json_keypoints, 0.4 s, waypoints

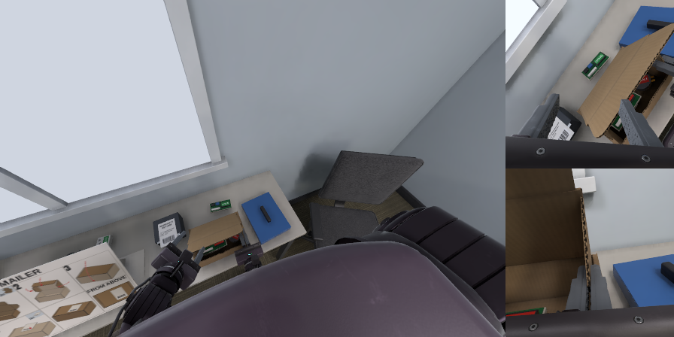R 365 -76 110, 100 -4 -5, -4 -100 -4, 2. L 331 98 303, 67 -34 -66, -72 -50 -48, 70. Base. Camera 121 -27 877, 57 -24 -79, -38 -92 0
{"right": {"points": [245.3, -71.4, 116.0, 365.5, -64.7, 110.5, 364.7, -87.0, 109.7]}, "left": {"points": [249.7, 138.1, 381.8, 298.2, 75.0, 281.3, 363.0, 120.1, 324.6]}, "base": [0.0, 0.0, 0.000]}

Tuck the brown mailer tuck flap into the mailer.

{"right": {"points": [245.5, -71.6, 117.6, 365.6, -64.1, 110.2, 364.7, -88.1, 109.3]}, "left": {"points": [285.5, 113.4, 390.3, 319.4, 65.1, 276.5, 392.3, 86.1, 324.9]}, "base": [-0.2, -0.7, 0.000]}
